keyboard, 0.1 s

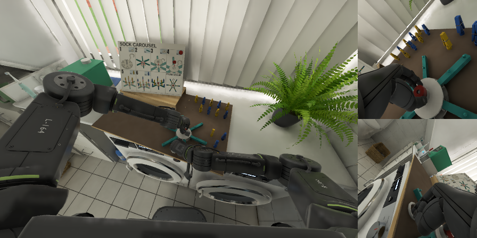R -17 557 270, -8 93 35, -83 -26 50, 0, tips 18 37 68, 14 40 105, 5 37 62, -9 34 56, -19 33 50. L 28 523 370, -1 100 -1, -54 -1 -84, 19, tips 13 -23 104, 20 -55 105, 5 -56 105, -8 -33 51, -18 -33 45. Base. Head 2 49. Camera 581, 0 76 65, 100 0 0

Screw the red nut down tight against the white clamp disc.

L> e3 x15 ring 0 0 -1 little 0 -1 -1
